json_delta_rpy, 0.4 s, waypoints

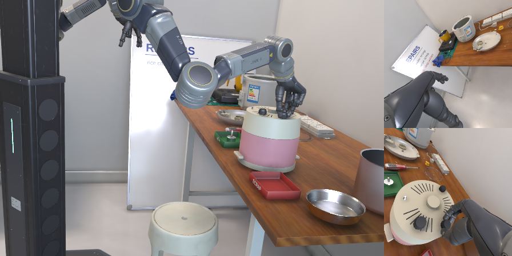R 424 -546 208, -1 0 -100, 97 -23 -1, 18, tips 16 31 124, 24 64 126, 6 64 125, -10 41 57, -22 41 52. L 513 217 349, 0 0 -100, -100 0 0, 96, tips 15 12 123, 23 -106 124, 6 -106 125, -10 -40 66, -21 -39 60. Base. Camera -702 -907 460, 81 51 -28, 55 -83 9

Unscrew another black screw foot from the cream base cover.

{"right": {"position": {"x": 0.3, "y": -1.5, "z": -0.8}, "rotation": {"roll": 0.2, "pitch": -0.3, "yaw": 49.9}, "grip": 0.03, "thumb": {"thumb_x": 0.9, "thumb_y": 16.0, "thumb_z": -4.9}, "index": {"index_x": -1.5, "index_y": -10.0, "index_z": -3.1}, "middle": {"middle_x": 0.0, "middle_y": -6.7, "middle_z": -2.7}, "ring": {"ring_x": 0.3, "ring_y": 1.1, "ring_z": -1.2}, "little": {"little_x": 0.2, "little_y": 0.4, "little_z": -0.4}}, "left": {"position": {"x": 0.0, "y": 0.2, "z": -0.1}, "thumb": {"thumb_x": 0.0, "thumb_y": -0.3, "thumb_z": 0.1}, "index": {"index_x": -0.1, "index_y": -0.1, "index_z": -0.1}, "middle": {"middle_x": 0.1, "middle_y": 0.0, "middle_z": 0.0}, "ring": {"ring_x": -0.1, "ring_y": -0.2, "ring_z": -0.1}, "little": {"little_x": 0.3, "little_y": 0.1, "little_z": 0.1}}, "base": {"forward": 0.0, "left": 0.1, "turn_left": 0.0}}
